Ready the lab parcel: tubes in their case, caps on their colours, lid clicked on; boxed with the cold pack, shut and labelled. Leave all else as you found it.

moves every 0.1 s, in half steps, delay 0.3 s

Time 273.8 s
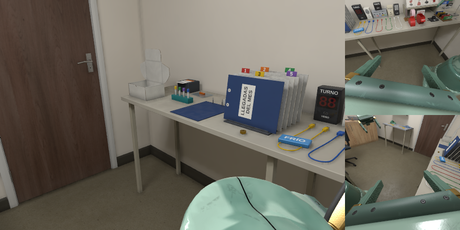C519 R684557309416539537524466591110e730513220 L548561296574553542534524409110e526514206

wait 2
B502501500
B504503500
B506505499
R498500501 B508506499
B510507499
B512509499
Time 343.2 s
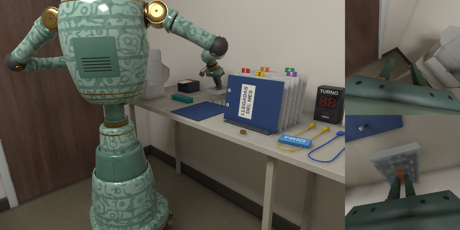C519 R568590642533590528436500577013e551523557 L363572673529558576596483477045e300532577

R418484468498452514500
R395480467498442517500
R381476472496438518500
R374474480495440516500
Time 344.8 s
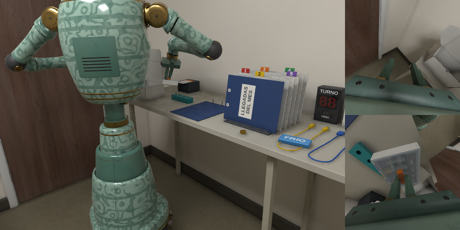C519 R484574642474594520407481468013e548529574 L363572673528558576596483477045e300532577

R409496581514480497500
R422502588514484497500
R433508596516486496500e416518560
R451512596517488498500
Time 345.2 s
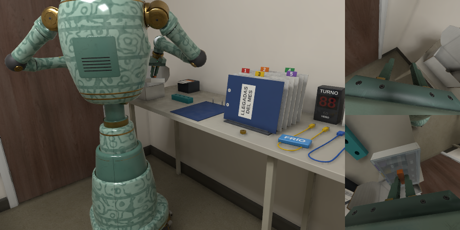C519 R462572656472593522415487450013e531540594 L363572673528558577596483477045e300532577

R464516591517490498500
R481514571514494497500
R492510545511498499500
R499506523
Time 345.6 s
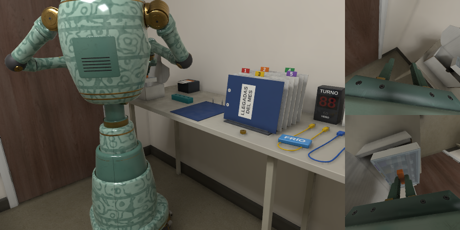C519 R448574676472591529421495439013e514543608 L363572673528558576596483477045e300532577

hold
R504500500500500500500
hold
hold
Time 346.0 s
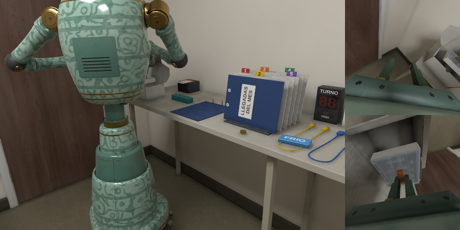C519 R445576685472590534422500437013e507543612 L363572673529558576596483477045e300532577

hold
R502506499
R502516499
R500532500
R499548498
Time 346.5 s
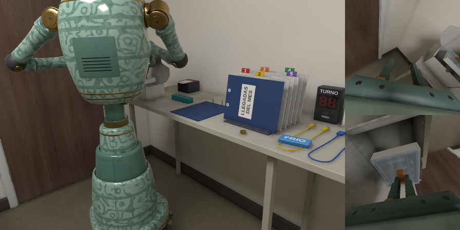C519 R446576685472590534422500437013e508543612 L363572673529558576596483477045e300532577

R499564498
R502570499
R503568496
R501556497
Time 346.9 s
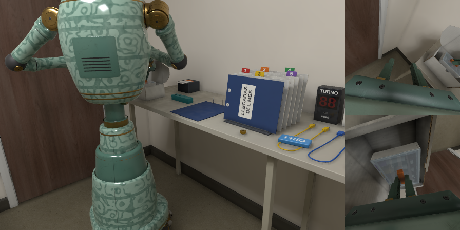C519 R446585685472590534422500437013e507545610 L363572673529558576596483477045e300532577

R501542497
R502526499
R502514499
R501510497500500500517
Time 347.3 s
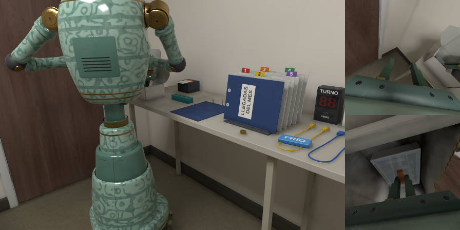C519 R446599685472590534422500437013e504548607 L363572673529558576596483477045e300532577

hold
hold
hold
hold
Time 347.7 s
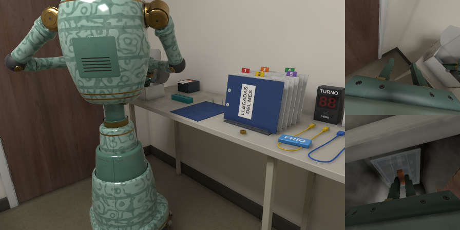C519 R446601685471589535422500437028e504548606 L363572673529558577596483477045e300532577

hold
R504498498
R504486498
R503464501
R499444498499500498500
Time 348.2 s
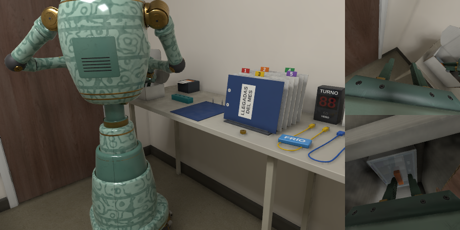C519 R446601685472589535422500437030e504548607 L363572673529558577596483477045e300532577

R492430489496502497500
R485424476493504495500
R471434454486504491500
R456446433484504490540
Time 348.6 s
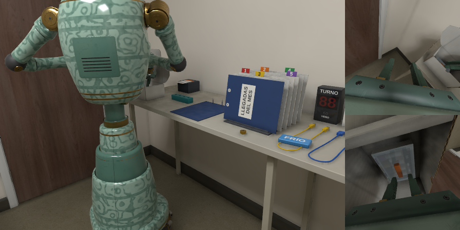C519 R446592684473590534422500437030e505547608 L363572673529558576596483477045e300532577

R440464416486504491540
R433484406490504494540
R428506405497500499518
R427520407506496503500
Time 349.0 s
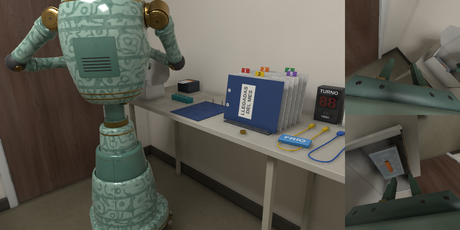C519 R439579673479594527420499440047e503546611 L363572673529558576596483477045e300532577

R433528415510494506500
R442530429514494509500
R460524449512496510500
R476518467508496507500
